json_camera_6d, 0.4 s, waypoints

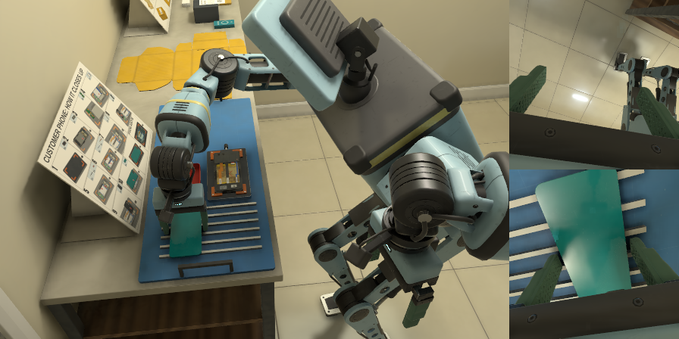R -168 139 1062, 4 73 68, -100 9 -4, 84. L 210 178 673, 4 73 68, -27 -65 72, 110. Base. Camera 1662, -4 -73 -68
{"right": {"position": [-0.168, 0.139, 1.062], "rotation": [0.089, 0.676, -0.732, -0.995, 0.090, -0.038], "gripper": 0.084}, "left": {"position": [0.210, 0.178, 0.673], "rotation": [-0.963, 0.210, -0.169, -0.266, -0.645, 0.716], "gripper": 0.110}, "base": [0.000, 0.000, 0.000]}

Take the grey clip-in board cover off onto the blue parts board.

{"right": {"position": [-0.168, 0.127, 1.052], "rotation": [0.086, 0.679, -0.729, -0.996, 0.087, -0.036], "gripper": 0.084}, "left": {"position": [0.210, 0.178, 0.673], "rotation": [-0.963, 0.210, -0.169, -0.266, -0.645, 0.716], "gripper": 0.110}, "base": [0.000, 0.000, 0.000]}
